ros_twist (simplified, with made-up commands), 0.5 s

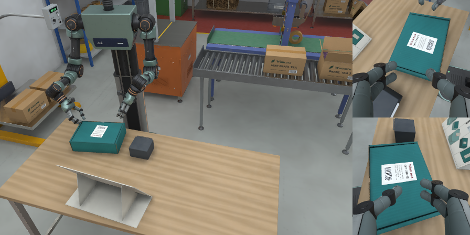R 512 -139 184, 24 65 -72, 97 -20 14, 31, tips 0 -25 145, 12 24 147, -12 23 147. L 490 114 232, 25 -55 -79, -96 -27 -11, 51, tips 0 35 145, 12 -33 146, -12 -34 147. Base. Camera 1850 657 1297, -78 -11 -62, -12 99 -4

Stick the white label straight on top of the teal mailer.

right_twist: {linear: {x: 0.038, y: 0.119, z: -0.081}, angular: {x: 0.25, y: -0.06, z: 0.22}}
right_gripper: {position: 0.013}
right_thumb: {thumb_x: 0.000, thumb_y: 0.015, thumb_z: 0.000}
right_index: {index_x: 0.000, index_y: -0.014, index_z: 0.000}
right_middle: {middle_x: 0.000, middle_y: -0.014, middle_z: 0.000}
left_twist: {linear: {x: 0.000, y: 0.000, z: 0.000}, angular: {x: 0.00, y: 0.00, z: 0.00}}
left_gripper: {position: 0.051}
left_thumb: {thumb_x: 0.000, thumb_y: 0.000, thumb_z: 0.000}
left_index: {index_x: 0.000, index_y: 0.000, index_z: 0.000}
left_middle: {middle_x: 0.000, middle_y: 0.000, middle_z: 0.000}
cmd_vel: {linear: {x: 0.000, y: 0.000}, angular: {z: 0.000}}
